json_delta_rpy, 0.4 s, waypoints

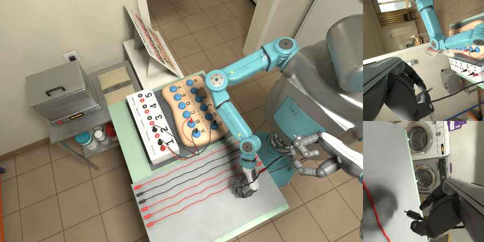R 502 78 930, 60 0 -80, 1 100 0, 15, tips 15 26 124, 15 69 125, 6 43 74. L 476 91 1386, 73 -42 -54, 50 87 0, 2, tips 17 -34 107, 19 -55 108, 6 -45 63. Base. Camera 757 87 1896, -22 -39 -89, -83 56 -3

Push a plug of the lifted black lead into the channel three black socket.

{"right": {"position": {"x": 0.1, "y": 0.0, "z": 0.3}, "thumb": {"thumb_x": -0.3, "thumb_y": -0.4, "thumb_z": 0.0}, "index": {"index_x": 0.6, "index_y": -0.2, "index_z": -0.1}, "middle": {"middle_x": -0.1, "middle_y": 0.6, "middle_z": -0.3}}, "left": {"position": {"x": 0.0, "y": -0.2, "z": -0.2}, "grip": 0.00, "thumb": {"thumb_x": 0.0, "thumb_y": -12.1, "thumb_z": -6.1}, "index": {"index_x": 3.1, "index_y": 13.2, "index_z": -9.4}, "middle": {"middle_x": 0.0, "middle_y": 0.0, "middle_z": -0.1}}}
